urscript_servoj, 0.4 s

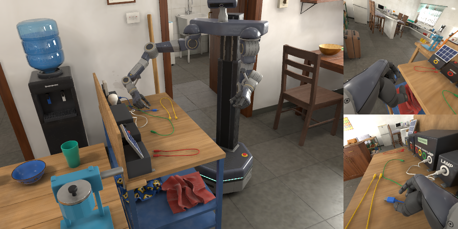R joints 55 78 -125 44 -9 70 125, 508 -300 39, -35 65 -67, 88 48 0, 15, tips 15 25 124, 15 67 125, 7 44 74, -10 40 66, -22 39 60. L joints 42 -7 -8 127 35 -68 33, 450 269 151, 58 -58 -57, -71 -70 0, 12, tips 17 -28 107, 18 -67 107, 6 -43 74, -10 -40 66, -22 -40 59. Torso joints 564. Base. Camera 1712 815 815, -70 -54 -46, -58 81 -6
servoj([0.9622, 1.3650, -2.1771, 0.7742, -0.1497, 1.2181, 2.1785]) # right
rq_move(215) # right
set_thumb([0.015, 0.025, 0.124]) # right
set_index([0.015, 0.067, 0.125]) # right
set_middle([0.007, 0.044, 0.074]) # right
set_ring([-0.010, 0.040, 0.066]) # right
set_little([-0.022, 0.039, 0.060]) # right
servoj([0.7380, -0.1145, -0.1451, 2.2178, 0.6034, -1.1851, 0.5777]) # left
rq_move(222) # left
set_thumb([0.017, -0.028, 0.107]) # left
set_index([0.018, -0.067, 0.107]) # left
set_middle([0.006, -0.043, 0.074]) # left
set_ring([-0.010, -0.040, 0.066]) # left
set_little([-0.022, -0.040, 0.059]) # left
set_torso([0.564])
set_base([0.000, 0.000, 0.0000])

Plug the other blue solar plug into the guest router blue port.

servoj([0.9082, 1.3276, -2.1812, 0.7272, -0.1714, 1.2666, 2.1352]) # right
rq_move(216) # right
set_middle([0.006, 0.044, 0.074]) # right
set_little([-0.021, 0.039, 0.059]) # right
rq_move(221) # left
set_index([0.017, -0.067, 0.107]) # left
set_little([-0.021, -0.040, 0.058]) # left
set_base([0.000, 0.000, -0.0001])
